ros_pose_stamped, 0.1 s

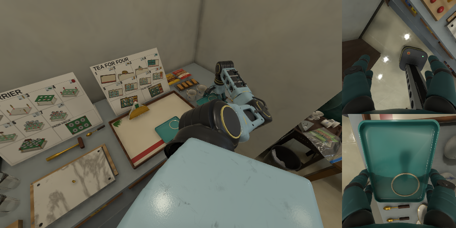R 68 -720 858, -1 -1 -100, 84 -54 0, 112, tips 19 -65 131, 19 66 131, -19 66 131, -19 -65 131. L 346 329 1032, 0 0 -100, 22 -98 0, 112, tips 19 66 131, 19 -66 131, -19 -66 131, -19 66 131. Base. Head -67 49. Camera 82 -74 1400, 26 -60 -75, -92 -40 0
right_pose: {position: {x: 0.0679, y: -0.7200, z: 0.8582}, orientation: {x: 0.878, y: 0.479, z: -0.006, w: 0.002}}
right_gripper: {position: 0.1117}
right_thumb: {thumb_x: 0.0189, thumb_y: -0.0649, thumb_z: 0.1309}
right_index: {index_x: 0.0186, index_y: 0.0658, index_z: 0.1306}
right_middle: {middle_x: -0.0186, middle_y: 0.0658, middle_z: 0.1307}
right_ring: {ring_x: -0.0186, ring_y: -0.0651, ring_z: 0.1311}
left_pose: {position: {x: 0.3459, y: 0.3293, z: 1.0323}, orientation: {x: 0.994, y: 0.111, z: 0.000, w: 0.000}}
left_gripper: {position: 0.1117}
left_thumb: {thumb_x: 0.0186, thumb_y: 0.0661, thumb_z: 0.1310}
left_index: {index_x: 0.0186, index_y: -0.0661, index_z: 0.1310}
left_middle: {middle_x: -0.0186, middle_y: -0.0661, middle_z: 0.1310}
left_ring: {ring_x: -0.0186, ring_y: 0.0661, ring_z: 0.1310}
base: {forward: 0.0000, left: 0.0000, turn_left: 0.000}
head: {pan: -1.162, tilt: 0.852}

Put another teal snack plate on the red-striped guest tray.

right_pose: {position: {x: 0.1026, y: -0.6643, z: 0.8614}, orientation: {x: 0.875, y: 0.485, z: -0.003, w: -0.001}}
right_gripper: {position: 0.0999}
right_thumb: {thumb_x: 0.0189, thumb_y: -0.0477, thumb_z: 0.1351}
right_index: {index_x: 0.0186, index_y: 0.0361, index_z: 0.1365}
right_middle: {middle_x: -0.0186, middle_y: 0.0372, middle_z: 0.1365}
right_ring: {ring_x: -0.0186, ring_y: -0.0369, ring_z: 0.1365}
left_pose: {position: {x: 0.3459, y: 0.3299, z: 1.0320}, orientation: {x: 0.994, y: 0.111, z: 0.000, w: 0.001}}
base: {forward: 0.0001, left: 0.0000, turn_left: 0.000}
